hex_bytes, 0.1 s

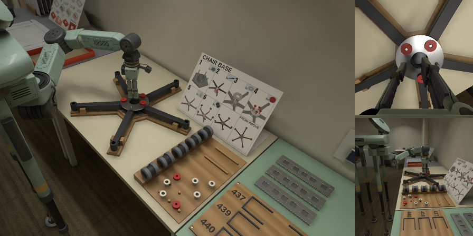R -165 727 1009, 0 100 0, -1 0 -100, 36. Base. Camera 828, 4 66 75, 100 -6 0

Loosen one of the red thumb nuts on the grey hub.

7E5819802803805A37B3B800800800
